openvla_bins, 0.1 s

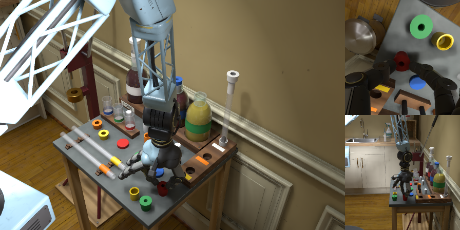R -32 210 1133, -1 77 64, -95 -22 24, 23, tips 0 -24 176, 30 124 157, 0 22 178, -30 124 157. Camera 935, 1 -77 -63

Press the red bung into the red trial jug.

128 128 128 128 128 128 22 128 128 128 128 128 128 128 130 128 128 128 128
